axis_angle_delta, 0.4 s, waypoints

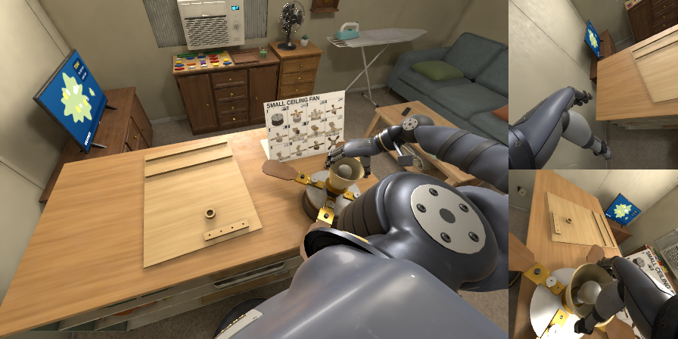R 234 -556 247, 0 0 -100, 87 49 0, 96, tips 15 -17 120, 21 108 122, 4 101 125, -12 100 122, -28 100 105. L 379 332 484, 0 0 -100, -100 0 0, 96, tips 15 12 123, 21 -106 124, 4 -106 125, -13 -107 122, -28 -104 102. Base. Head -40 50. Camera 109 -49 761, 49 -41 -77, -64 -77 0

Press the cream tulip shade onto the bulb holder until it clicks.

right position: 0.2 0.0 -0.2; rotation: 0.11 -0.17 0.98 0.9; gripper: 9.2; thumb: -0.2 0.6 0.1; index: 0.0 -0.6 0.2; middle: 0.1 -0.8 0.0; ring: 0.0 -0.3 0.1; little: 0.0 0.0 0.0
left position: -0.1 -0.1 0.0
base: 0.0 0.0 -0.1
head: 0.1 0.0
